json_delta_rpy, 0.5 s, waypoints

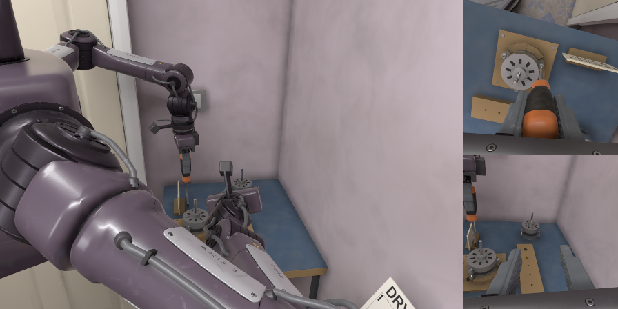R 464 -18 296, 66 71 -27, 75 -60 26, 44. L 478 281 229, 1 -1 -100, 32 95 -1, 29. Base. Camera 48 -554 707, 54 73 -42, 81 -59 1

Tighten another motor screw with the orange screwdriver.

{"right": {"position": {"x": 0.2, "y": 0.0, "z": -0.6}, "rotation": {"roll": -0.5, "pitch": 0.3, "yaw": 0.0}}, "left": {"position": {"x": 0.0, "y": 0.3, "z": -15.0}, "rotation": {"roll": -0.3, "pitch": 0.0, "yaw": 11.9}, "grip": 0.01}, "base": {"forward": -0.7, "left": 0.0, "turn_left": 0.0}}
